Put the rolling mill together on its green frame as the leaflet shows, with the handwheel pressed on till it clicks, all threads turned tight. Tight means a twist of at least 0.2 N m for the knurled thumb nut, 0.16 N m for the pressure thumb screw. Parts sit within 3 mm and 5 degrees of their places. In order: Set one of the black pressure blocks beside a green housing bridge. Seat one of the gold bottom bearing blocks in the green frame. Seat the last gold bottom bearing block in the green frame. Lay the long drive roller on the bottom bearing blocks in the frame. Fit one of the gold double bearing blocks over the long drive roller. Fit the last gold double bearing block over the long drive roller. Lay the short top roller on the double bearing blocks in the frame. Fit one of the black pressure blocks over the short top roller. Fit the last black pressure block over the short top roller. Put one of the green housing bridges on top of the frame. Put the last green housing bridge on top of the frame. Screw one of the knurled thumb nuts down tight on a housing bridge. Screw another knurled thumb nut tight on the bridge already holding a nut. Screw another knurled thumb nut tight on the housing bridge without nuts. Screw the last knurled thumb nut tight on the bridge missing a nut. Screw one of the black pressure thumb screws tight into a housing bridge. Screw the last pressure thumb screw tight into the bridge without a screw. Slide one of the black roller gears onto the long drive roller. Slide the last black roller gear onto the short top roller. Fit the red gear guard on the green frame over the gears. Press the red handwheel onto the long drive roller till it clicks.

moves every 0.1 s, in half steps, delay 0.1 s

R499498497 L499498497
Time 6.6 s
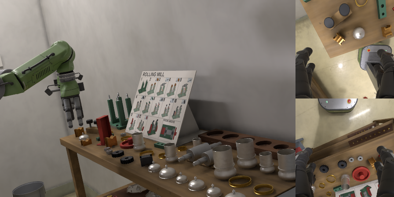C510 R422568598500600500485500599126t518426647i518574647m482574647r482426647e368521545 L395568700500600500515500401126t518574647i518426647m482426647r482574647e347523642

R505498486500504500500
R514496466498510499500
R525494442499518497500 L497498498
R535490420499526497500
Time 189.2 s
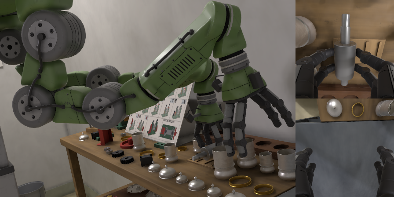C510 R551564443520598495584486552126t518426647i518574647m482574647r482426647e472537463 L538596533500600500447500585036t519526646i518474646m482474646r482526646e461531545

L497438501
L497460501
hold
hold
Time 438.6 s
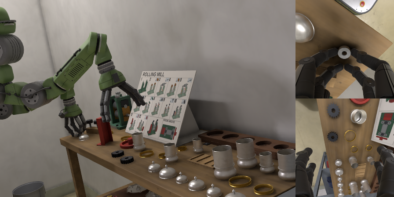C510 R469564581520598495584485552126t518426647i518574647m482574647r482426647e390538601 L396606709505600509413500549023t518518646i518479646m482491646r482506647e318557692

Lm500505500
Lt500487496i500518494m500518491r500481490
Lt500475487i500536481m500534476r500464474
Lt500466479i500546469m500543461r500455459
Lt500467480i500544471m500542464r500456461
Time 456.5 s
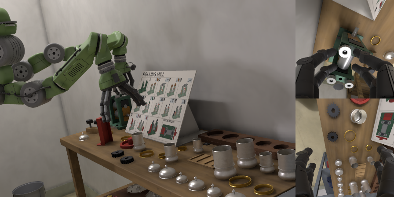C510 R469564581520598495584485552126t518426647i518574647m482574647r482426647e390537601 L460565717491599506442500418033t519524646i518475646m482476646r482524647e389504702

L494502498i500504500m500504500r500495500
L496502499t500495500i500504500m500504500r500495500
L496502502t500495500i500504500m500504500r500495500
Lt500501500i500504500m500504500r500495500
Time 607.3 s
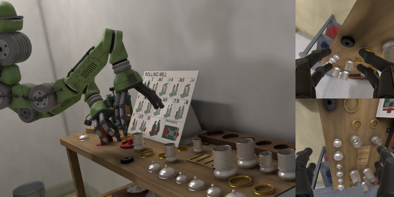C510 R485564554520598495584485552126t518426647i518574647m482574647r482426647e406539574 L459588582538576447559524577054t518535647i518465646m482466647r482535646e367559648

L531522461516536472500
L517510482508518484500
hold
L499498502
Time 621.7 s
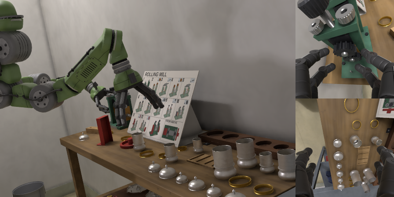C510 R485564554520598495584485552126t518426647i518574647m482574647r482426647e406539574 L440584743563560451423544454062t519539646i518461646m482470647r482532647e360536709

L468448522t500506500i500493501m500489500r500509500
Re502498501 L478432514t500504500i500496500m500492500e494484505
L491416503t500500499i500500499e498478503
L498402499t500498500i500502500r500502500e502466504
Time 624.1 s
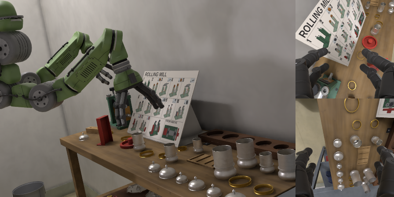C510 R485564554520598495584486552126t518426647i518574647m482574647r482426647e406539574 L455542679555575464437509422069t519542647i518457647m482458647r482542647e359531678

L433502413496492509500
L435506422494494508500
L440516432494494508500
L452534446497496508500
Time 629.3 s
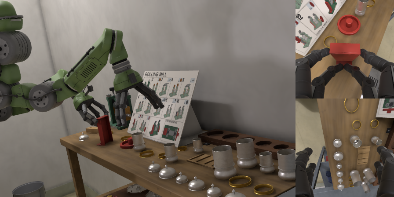C510 R485564554520598495584485552126t518426647i518574647m482574647r482426647e406539574 L434584653552579466446500416057t518536647i518464647m482491647r482506647e328555665

Lt500491498i500512498m500510495r500488494
Lt500476493i500533490m500528482r500470480
Lt500464486i500549478m500541467r500457464
Lt500462484i500552474m500543463r500455460
Lm500543464
Li500553473
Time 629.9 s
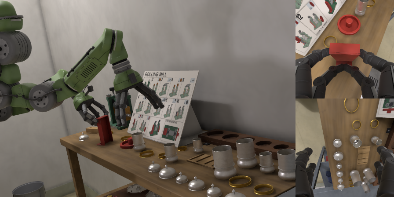C510 R485564554520598495584485552126t518426647i518574647m482574647r482426647e406539574 L434584653552579466446500416051t518533646i518466646m482494645r482503646e328555665

hold
L497494501
L497484501
L498472499
L498450499
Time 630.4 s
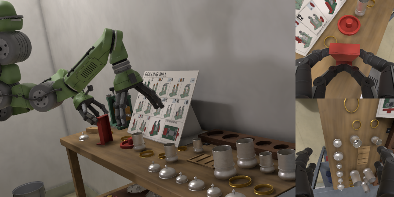C510 R485564554520598495584485552126t518426647i518574647m482574647r482426647e406539574 L434583653552579466446500416051t518532646i518466646m482494645r482503646e328555665

L497434501
L497432501
L497442501
L497466501
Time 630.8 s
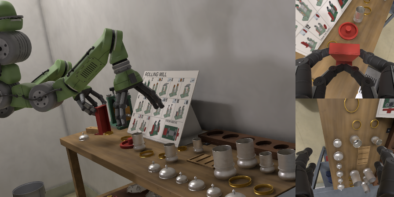C510 R485564554520598495584485552126t518426647i518574647m482574647r482426647e406539574 L434570653552579466446500416051t518532646i518466646m482494645r482503646e331551665

L497488501
hold
hold
L498484482
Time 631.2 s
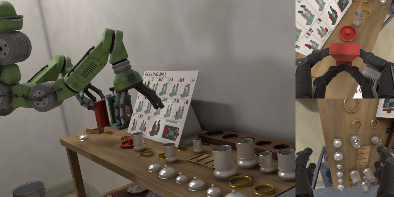C510 R485564554520598495584485552126t518426647i518574647m482574647r482426647e406539574 L434566653552579466446500416051t518532646i518466646m482494645r482503646e332549665

L501466460
L504450437e526494498
Re500500500 L504440423500502500500e542498495
Re500496500 L506436420500504500500e554496488
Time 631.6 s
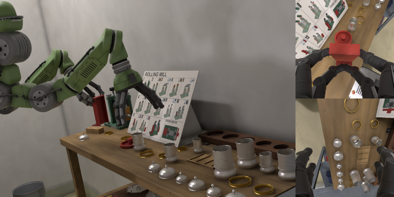C510 R485564554520598495584486552126t518426647i518574647m482574647r482426647e406539574 L435559643552579467446500416051t518532646i518466646m482494645r482503646e334548665

Re500494500 L510438422e559490484
L513450439502504501500
L516466462502504501500
L518490495502506504500
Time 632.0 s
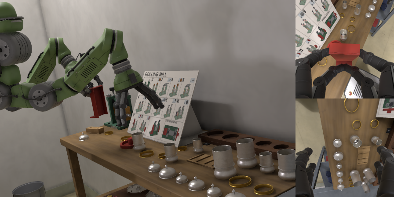C510 R485564554520598495584486552126t518426647i518574647m482574647r482426647e406538574 L438547628550580466444501417051t518532646i518466646m482494645r482503646e346546662

L522510525502506504500
L525528556504508505500
L528540577504508505500
L525544592503510507500
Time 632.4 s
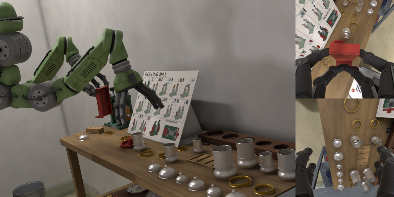C510 R485564554520598495584485552126t518426647i518574647m482574647r482426647e406538574 L443551635545583466439500421051t518532646i518466646m482494645r482503646e352543663

L519540600503510507500
L510532603502510504500
L501526605502510504500
L493520606501510503500
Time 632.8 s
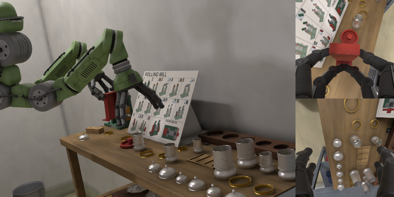C510 R485564554520598495584485552126t518426647i518574647m482574647r482426647e406538574 L447559656539585463433498426051t518532646i518466646m482494645r482503646e355543668

L486516606502510501500
L478510606500510500500
L474504606500508500500
L468500607500508500500
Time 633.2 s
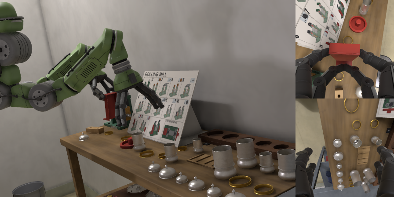C510 R485564554520598495584485552126t518426647i518574647m482574647r482426647e406538574 L444563679535585460428497431051t518532646i518466646m482494645r482503646e357541675

L463496603498508499500
L460492601498508499500
L457490602498506499500
L454488599497506498500
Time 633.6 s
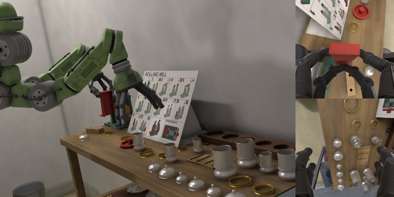C510 R485564554520598495584485552126t518426647i518574647m482574647r482426647e406538574 L437562701533584457424497436051t518532646i518466646m482494645r482503646e358537684

L452484598498506496500
L449482596498506496500
L449480593498506496500t501464486i499553473
L447478592499506494500i499553472e497462554
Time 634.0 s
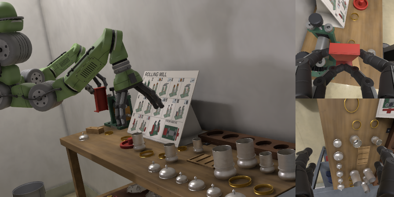C510 R485564554520598495584485552126t518426647i518574647m482574647r482426647e406538574 L427559723533582453421497439051t518532646i518466646m482494645r482503646e357529694

Re500500500 L445480591501504496500i499553472e494458554
L457486584499504497500i499553472
L471494575499504497500i499553473
L496512560499504497500
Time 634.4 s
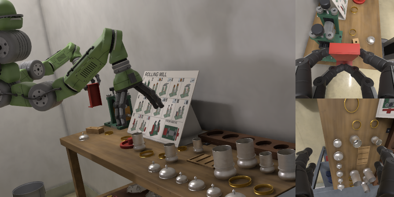C510 R485564554520598495584485552126t518426647i518574647m482574647r482426647e406538574 L417555742534580450418499443051t519532646i518466646m482494645r482503646e356519706

L518526544499504497500
L546544529
L565556518501502498500
L568556507e543536522
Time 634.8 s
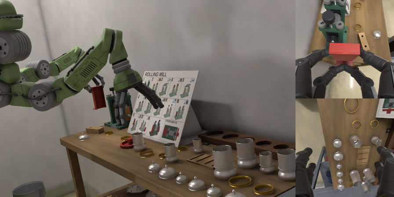C510 R485564554520598495584485552126t518426647i518574647m482574647r482426647e406538574 L423563751534578448416499445051t519532646i518466646m482494645r482503646e361521717

L560550500504502498500
L547540484
L536526469
L524518461
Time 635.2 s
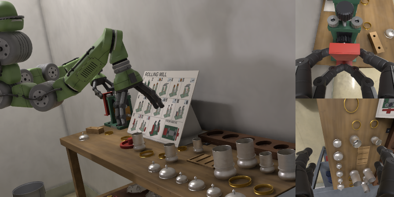C510 R485564554520598495584485552126t518426647i518574647m482574647r482426647e406538574 L435573750533578447415500447051t519532646i518466646m482494645r482503646e369527720

L517508468
L509504480
L503500492
hold
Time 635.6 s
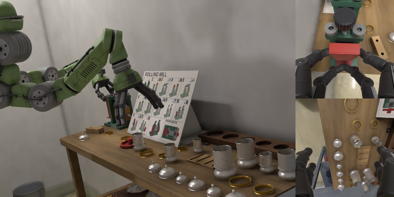C510 R485564554520598495584485552126t518426647i518574647m482574647r482426647e406538574 L438575745533579448416501446051t519532646i518466646m482494645r482503646e370531716

hold
L501498496502502501500
L506498492503504502500
hold
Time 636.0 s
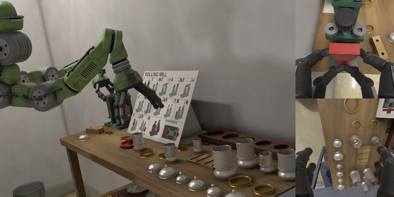C510 R485564554520598495584485552126t518426647i518574647m482574647r482426647e406539574 L438575745533579449415501447051t519532646i518466646m482494645r482503646e370530716

hold
hold
hold
L497504498501500498500
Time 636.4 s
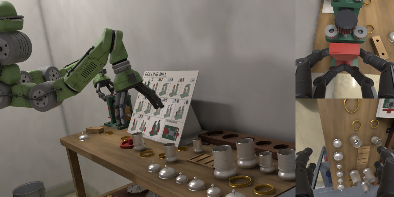C510 R485564554520598495584485552126t518426647i518574647m482574647r482426647e406539574 L439575744532580449415500448051t519532646i518466646m482494645r482503646e371530716

L497510498
L497512498
L497510498
L497506498
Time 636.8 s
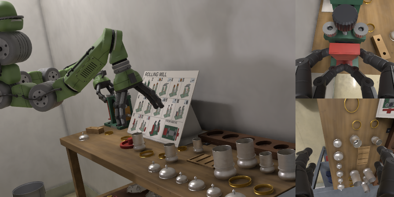C510 R485564554520598495584485552126t518426647i518574647m482574647r482426647e406538574 L439577744532580449415501448051t519532646i518466646m482494645r482503646e371532715

hold
L498498499
hold
L498498499
L498504499
L498510499502500501500
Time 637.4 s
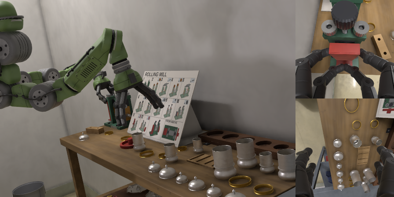C510 R485564554520598495584485552126t518426647i518574647m482574647r482426647e406538574 L439578744532580449415501448051t519532646i518466646m482494645r482503646e371532715

L498510499
L498506499
L498502499
hold
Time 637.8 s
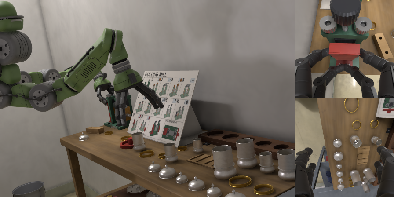C510 R485564554520598495584485552126t518426647i518574647m482574647r482426647e406538574 L439580744532580450415501448051t519532646i518466646m482494645r482503646e371533715

hold
L498500499t500481495i501530491m500525485r500474484
L498500499501502498500t500501500i500501500m500501500r500499500
Li500499500m500499500r500501500
L497500498500500500500t500501500i500499500m500499500r500501500
Lt500501500i500499500m500499499r500501499
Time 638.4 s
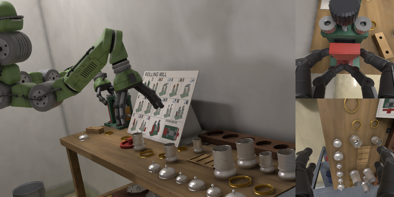C510 R485564554520598495584485552126t518426647i518574647m482574647r482426647e406539574 L439580744532580450414502449055t519535646i518464647m482492646r482505647e371534715

Lt500502500i500498500m500499499r500502499
Lt500509500i500492500m500488500r500512500
L497496501t500514501i500486500m500476501r500523501
L492482509i500489500m500471501r500528501
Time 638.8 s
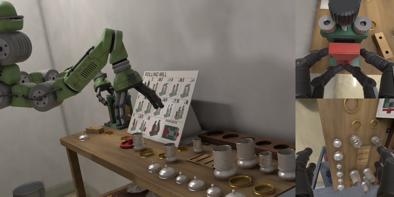C510 R485564554520598495584485552126t518426647i518574647m482574647r482426647e406539574 L439580744532580450414502448062t519538646i518460647m482489645r482509646e371534715

L486468517t500499500i500501500m500484500r500519500
L484456520t499501500i500499500m500488500r500515499
L484448520t499506500i500494500m500488500r500514500
L487434515t500514500i500487500m500484500r500517500
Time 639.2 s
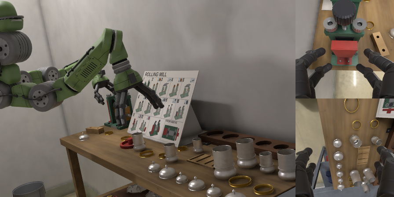C510 R485564554520598495584485552126t518426647i518574647m482574647r482426647e406539574 L437575747532580450414502448077t519546647i518453647m482464647r482535647e370530717

L493420507t500517500i500484500m500482500r500518500
L496410502t500517500i500483500m500482500r500519500
L498410499t500510500i500489500
L498424499t500502499i500497499r500507499e505446506
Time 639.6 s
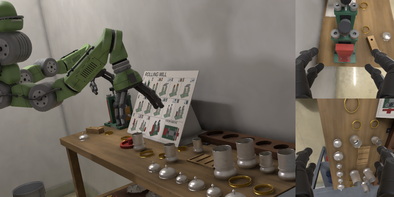C510 R485564554520598495584485552126t518426647i518574647m482574647r482426647e406539574 L435559750532580450414502448115t518566647i518435647m482443647r482557647e370518719

L499444497t500498500i500502500e505468506
L498468499t500496500i500504500
Lt500496500i500504500
hold
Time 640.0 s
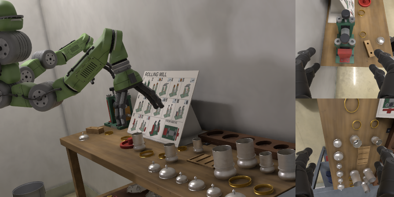C510 R485564554520598495584485552126t518426647i518574647m482574647r482426647e406538574 L435546749532581450414502448118t518567647i518433647m482437647r482563646e370510719

hold
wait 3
L498498496
hold
hold
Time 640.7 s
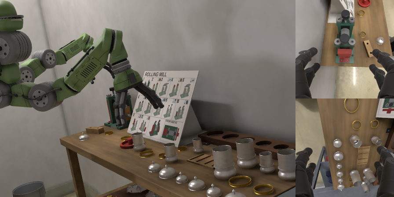C510 R485564554520598495584485552126t518426647i518574647m482574647r482426647e406538574 L435546749532580450414502448112t518564647i518436647m482437647r482564646e370509719

hold
B500498500
B500494500
L499498497 B499487500
B498479500
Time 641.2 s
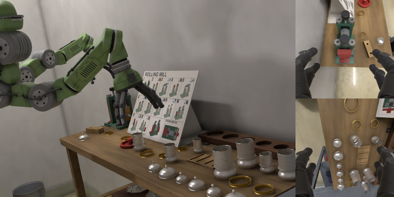C510 R485564554520598494584485552126t518426647i518574647m482574647r482426647e407538573 L435546749532580450414502449112t518564647i518436647m482437647r482564646e371509718

B498472500
B497466499
B497460499
B497454500
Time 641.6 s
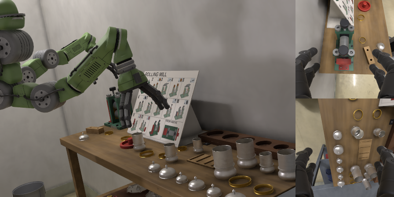C510 R490564543520598494584485552126t518426647i518574647m482574647r482426647e412538563 L441546738532580450414502449112t518564647i518436647m482437647r482564646e376509708

B496449500
B496445500
B496441500
B495438500
